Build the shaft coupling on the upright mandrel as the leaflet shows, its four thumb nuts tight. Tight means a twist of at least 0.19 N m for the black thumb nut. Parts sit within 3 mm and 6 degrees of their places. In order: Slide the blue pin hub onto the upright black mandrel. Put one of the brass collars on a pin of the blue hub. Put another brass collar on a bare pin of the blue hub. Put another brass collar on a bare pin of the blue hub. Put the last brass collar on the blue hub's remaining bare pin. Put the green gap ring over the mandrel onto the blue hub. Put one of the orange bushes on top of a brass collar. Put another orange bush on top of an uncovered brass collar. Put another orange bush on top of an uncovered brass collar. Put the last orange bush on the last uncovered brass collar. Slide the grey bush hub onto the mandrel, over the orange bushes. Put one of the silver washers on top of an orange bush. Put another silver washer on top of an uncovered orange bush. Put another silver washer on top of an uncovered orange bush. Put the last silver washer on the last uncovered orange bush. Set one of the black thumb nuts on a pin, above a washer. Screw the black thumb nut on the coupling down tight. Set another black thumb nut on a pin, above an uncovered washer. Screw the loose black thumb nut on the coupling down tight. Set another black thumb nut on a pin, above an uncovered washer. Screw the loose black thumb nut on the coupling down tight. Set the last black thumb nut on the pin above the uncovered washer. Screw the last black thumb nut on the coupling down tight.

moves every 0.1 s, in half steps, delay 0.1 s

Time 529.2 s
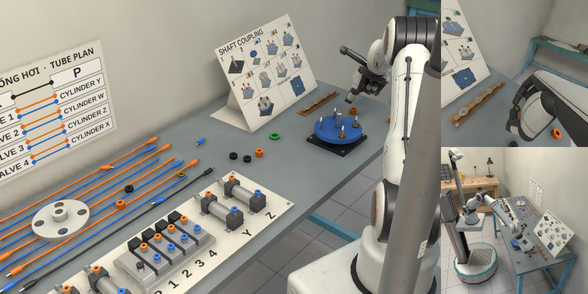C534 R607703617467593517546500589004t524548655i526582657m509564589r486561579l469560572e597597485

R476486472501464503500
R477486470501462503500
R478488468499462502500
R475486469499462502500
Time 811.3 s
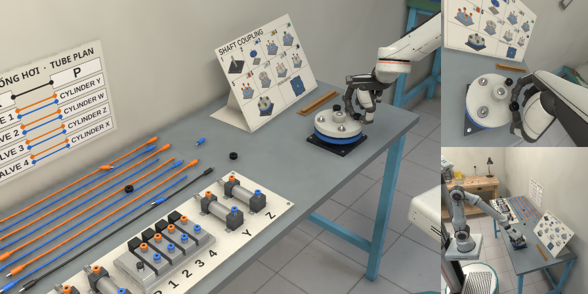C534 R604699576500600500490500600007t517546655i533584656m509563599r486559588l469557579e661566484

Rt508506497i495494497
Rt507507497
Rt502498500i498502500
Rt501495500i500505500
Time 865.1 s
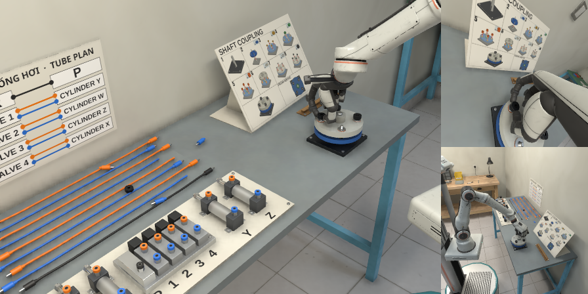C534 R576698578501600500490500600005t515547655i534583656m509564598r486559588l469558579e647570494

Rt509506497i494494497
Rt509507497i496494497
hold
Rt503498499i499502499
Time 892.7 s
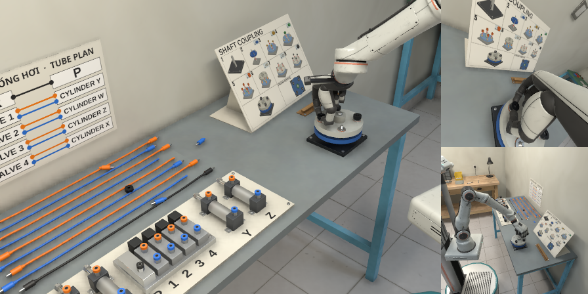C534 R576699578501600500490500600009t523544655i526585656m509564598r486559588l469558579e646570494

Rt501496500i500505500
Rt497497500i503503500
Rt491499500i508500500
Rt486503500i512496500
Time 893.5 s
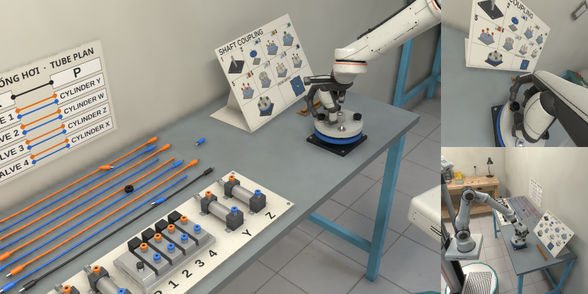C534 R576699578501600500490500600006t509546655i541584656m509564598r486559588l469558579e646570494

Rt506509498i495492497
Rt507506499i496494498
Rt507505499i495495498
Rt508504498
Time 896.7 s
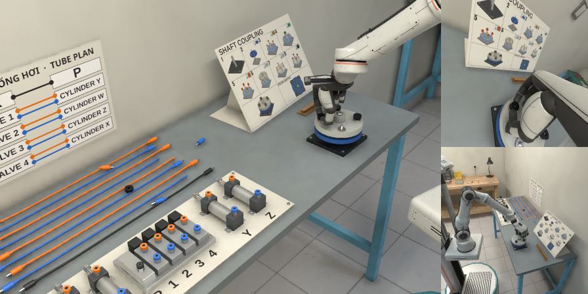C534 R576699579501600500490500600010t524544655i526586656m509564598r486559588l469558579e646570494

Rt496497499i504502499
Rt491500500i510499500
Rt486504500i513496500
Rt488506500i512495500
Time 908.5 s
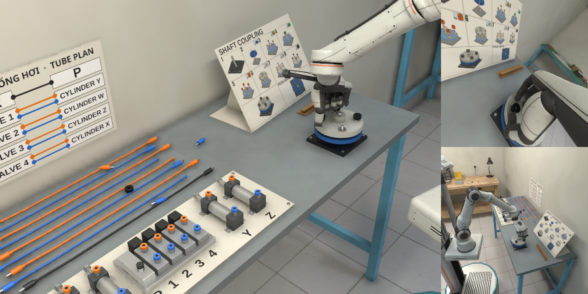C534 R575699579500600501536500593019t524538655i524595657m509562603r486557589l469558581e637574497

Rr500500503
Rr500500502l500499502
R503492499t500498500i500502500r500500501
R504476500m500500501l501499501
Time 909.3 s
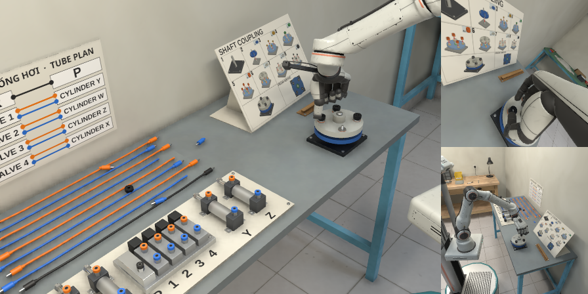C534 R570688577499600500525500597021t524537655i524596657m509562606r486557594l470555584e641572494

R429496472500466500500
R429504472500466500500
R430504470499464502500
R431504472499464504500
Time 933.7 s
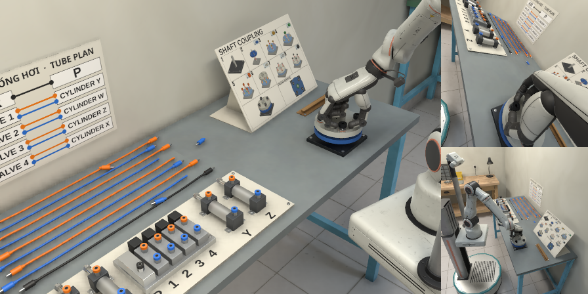C534 R588698563500600500400500508016t523540654i527590656m509563599r486559589l470558580e626569486

Rt491507500i509494500
Rt498508499i502493498
Rt504509499i496492498
Rt506509498i494491497
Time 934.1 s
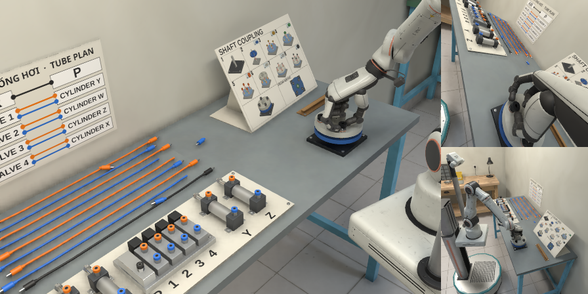C534 R588698563500600500400500508003t509548654i541581655m509563599r486559589l470558580e626569486

Rt506505499i495494498
Rt507504498
Rt508504498i495496497
Rt509504498i494496497
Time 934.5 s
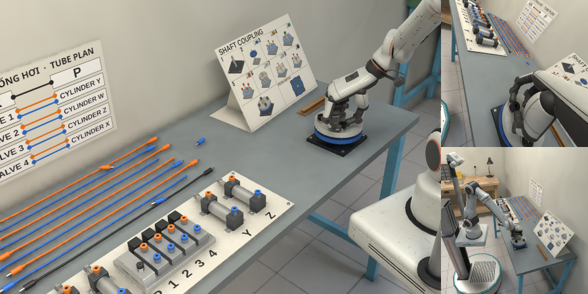C534 R588698563500600500400500508002t511549654i538580656m509563599r486559589l470558580e626569486

Rt510504498i493496497
Rt510505497i493496497
Rt510506497i493495497
Rt509507497
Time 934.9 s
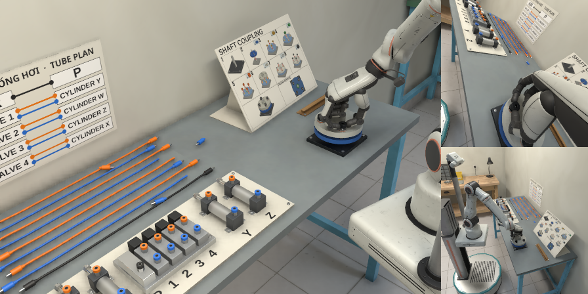C534 R588698563500600500400500508008t519545655i531585656m509563599r486559589l470558580e625569486

Rt507507497
Rt503498499i499501499
Rt501495499i499504499
Rt500495500
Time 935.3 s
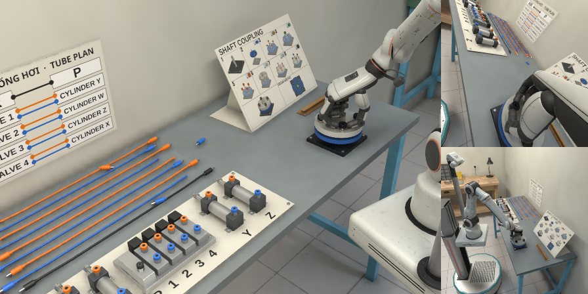C534 R588698563500600500400500508011t526543654i525587656m509563599r486559589l470558580e625569486

Rt494497500i505502500
Rt488501500i511499500
Rt484505500i515495500
Rt487507500i511494500
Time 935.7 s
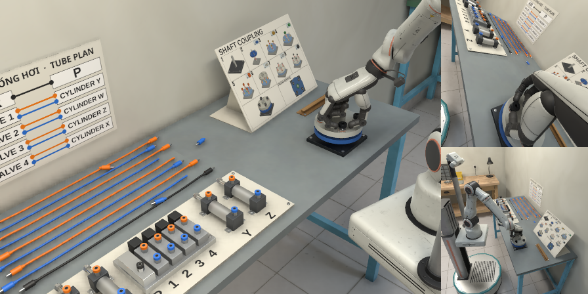C534 R588698563500600500400500508015t520540654i530589656m509563599r486559589l470558580e626569486

Rt495508500i505493500
Rt502509499i498492499
Rt506509498i494491497
Rt507506499
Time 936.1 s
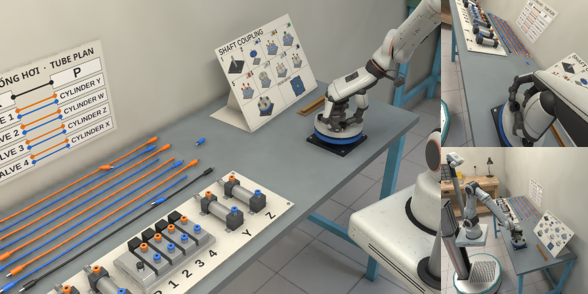C534 R588698563500600500400500508001t510549654i540580656m509563599r486559589l470558580e626569486

hold
Rt507504498i495495497
Rt508504498i494496497
Rt510503497i493496497
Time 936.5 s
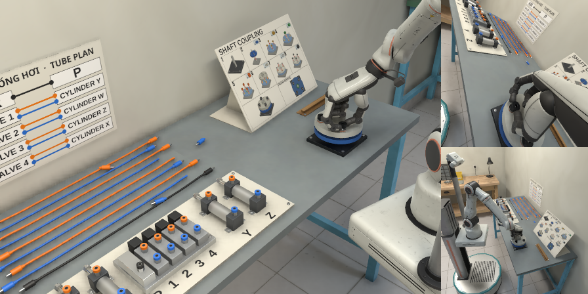C534 R588698563500600500400500508002t512549655i538581656m509563599r486559589l470558580e626569486

Rt511504497i494496496
Rt511505497i494495497
Rt510506497i495494497
hold
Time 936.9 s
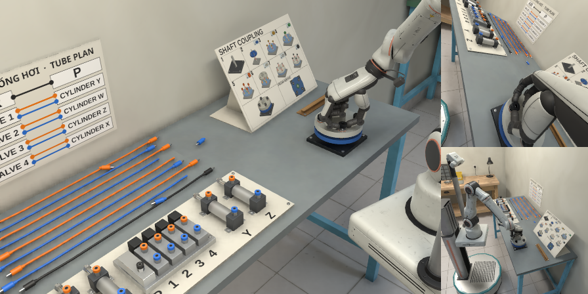C534 R588698563500600500400500508008t520545655i530585656m509563599r486559589l470558580e625569486

Rt503499499i498500499
Rt502497500i499503500
Rt501495500i499504500
Rt497497500i502503499
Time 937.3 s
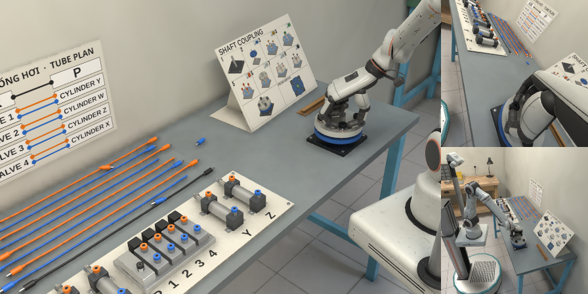C534 R588698563500600500400500508011t526543654i525587656m509563599r486559589l470558580e625569486

Rt490499500i509500499
Rt485504500i514496500
Rt485506500i513494500
Rt492507500i507494500
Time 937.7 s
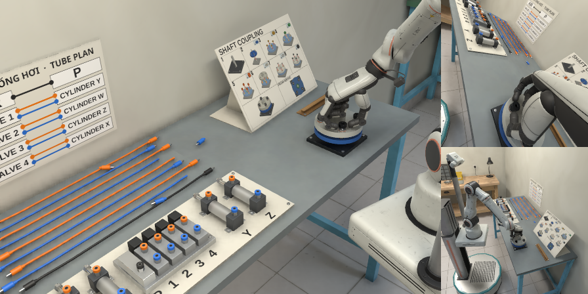C534 R588698563500600500400500508012t514542654i537587656m509563599r486559589l470558580e626569486

Rt499508499i500493498
Rt505509498i496491497
Rt506509498i495492497
Rt507505499
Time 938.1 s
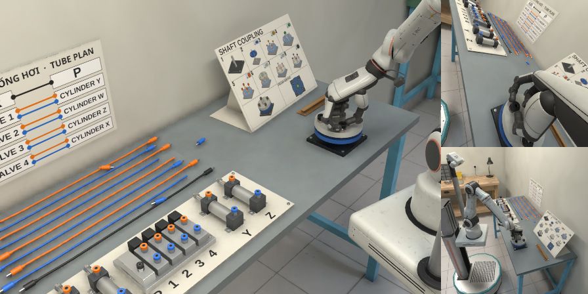C534 R588698563500600500400500508001t510549654i540580655m509563599r486559589l470558580e626569486

Ri495496498
Rt508503498i494496498
Rt509503497i493496497
Rt510504497i493496497
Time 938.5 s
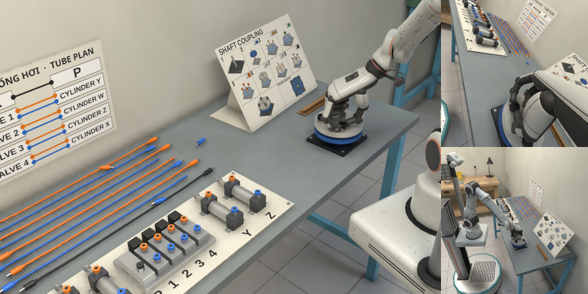C534 R588698563500600500400500508003t513548655i537581656m509563599r486559589l470558580e626569486

Rt511505497i494495497
Rt510506497i494495497
Rt509507497
hold
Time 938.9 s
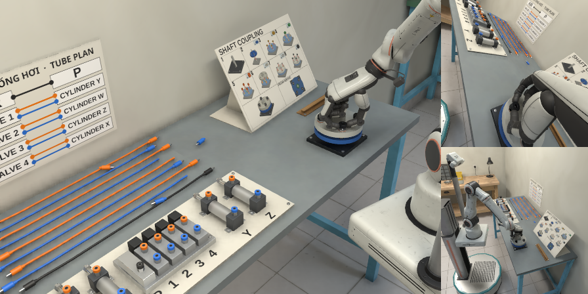C534 R588698563500600500400500508008t522544654i528585656m509563599r486559589l470558580e625569486

Rt502498500i499502500
Rt501495500i499504500
Rt499495500i501504500
Rt493497500i506502500
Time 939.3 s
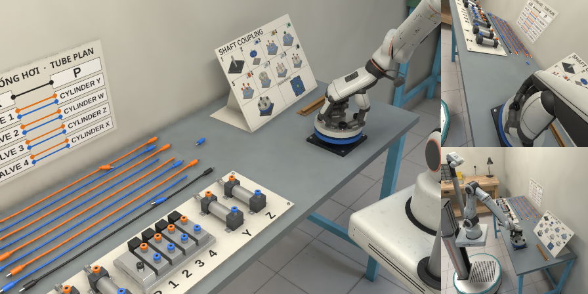C534 R588698563500600500400500508012t526542654i525588656m509563599r486559589l470558580e625569486

Rt486502500i512498500
R500500500t484506500i514494500
Rt489507499i510493499
Rt497508500i503493499
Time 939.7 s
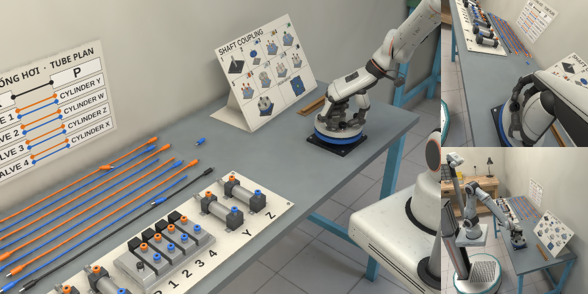C534 R588698563500600500400500508012t513542654i537587656m509563599r486559589l470558580e626569486

Rt503509499i497492498
Rt506509498i495491497
Rt507506499i496494498
Rt507504499i496495498
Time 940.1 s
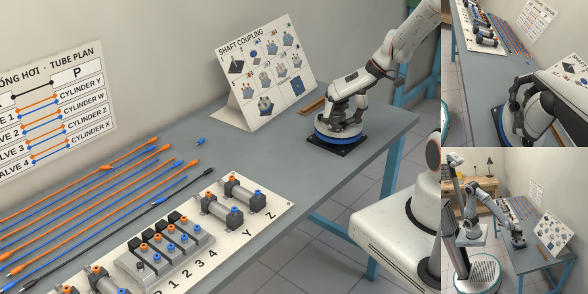C534 R588698563500600500400500508000t510550654i539580655m509563599r486559589l470558580e626569486

Rt508504498i495496497
Rt509504498i494496497
Rt510504497i493496497
Rt510504497i493496497
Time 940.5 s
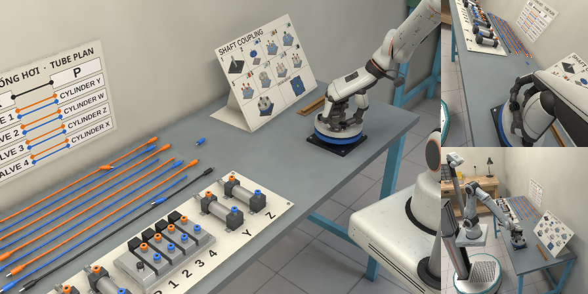C534 R588698563500600500400500508005t515547655i535582656m509563599r486559589l470558580e625569486

Rt510505497i493495497
Rt509506497i495494497
Rt507507497
Rt503499499i498501499
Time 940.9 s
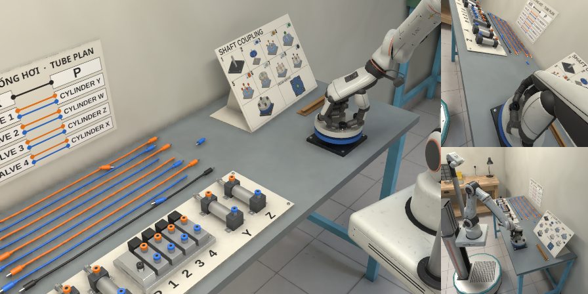C534 R588698563500600500400500508009t523544655i527585656m509563599r486559589l470558580e625569486

Rt502496499i499504499
Rt501495500i499505500
Rt496497500i503503500
Rt489500500i510499500
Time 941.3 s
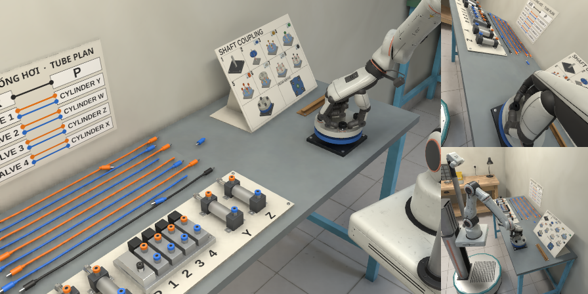C534 R588698563500600500400500508015t526540654i525589656m509563599r486559589l470558580e625569486

Rt485505500i515495500
Rt486507500i513494500
Rt494507500i506494499
Rt501508499i499492498
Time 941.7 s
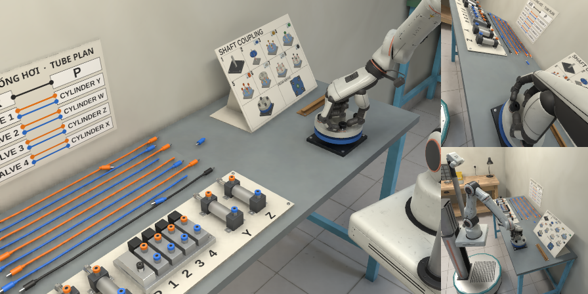C534 R588698563500600500400500508010t511544654i540586656m509563599r486559589l470558580e626569486

Rt506509498i495491497
Rt507507499i495493498
Rt506505499i495495498
Rt507504498
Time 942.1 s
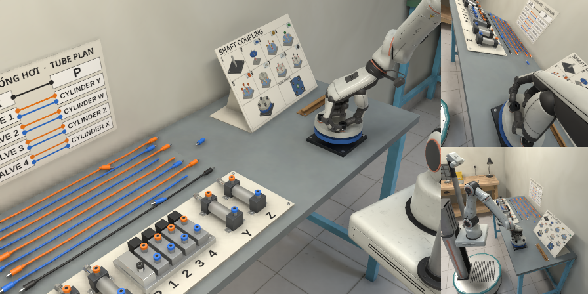C534 R588698563500600500400500508001t511549654i539580655m509563599r486559589l470558580e626569486

Rt508504497i495496497
Rt509504497i494496497
Rt510505497i493496497
Rt510505497i493495497
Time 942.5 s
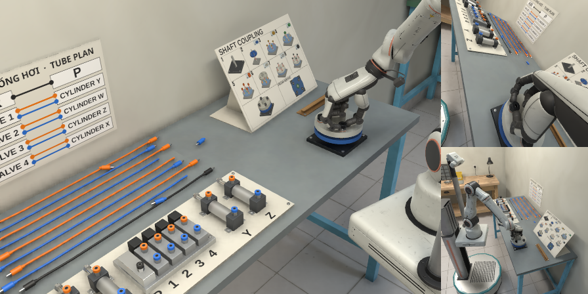C534 R588698563500600500400500508006t516546655i534583656m509563599r486559589l470558580e625569486

Rt510506497i494494497
Rt508507497i496494497
Rt504500500i497501500
Rt502497500i499503500
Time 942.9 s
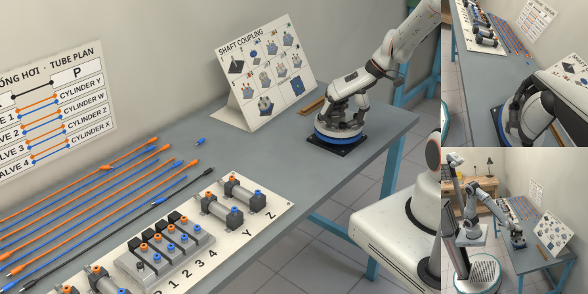C534 R588698563500600500400500508009t524544654i526585656m509563599r486559589l470558580e625569486

Rt501495500i499505500
Rt498496499i501503499
Rt492499499i507501499
Rt486503500i513497500
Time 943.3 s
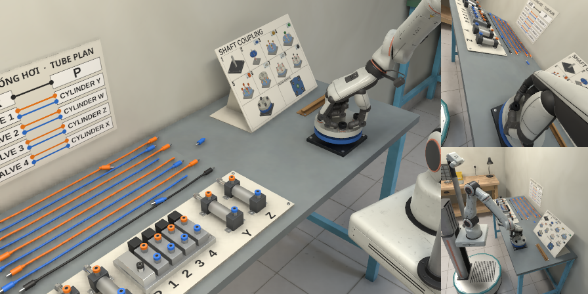C534 R588698563500600500400500508016t525539654i526590656m509563599r486559589l470558580e625569486

Rt485506500i515494500
Rt490507500i509493500
Rt498508500i502493499
Rt504509499i496492498
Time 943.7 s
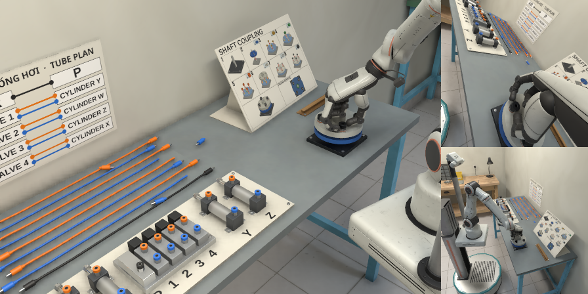C534 R588698563500600500400500508006t509546654i541583656m509563599r486559589l470558580e626569486

Rt506509498i494492497
Rt506505499
Rt506504498i495495497
Rt508504498i495495497
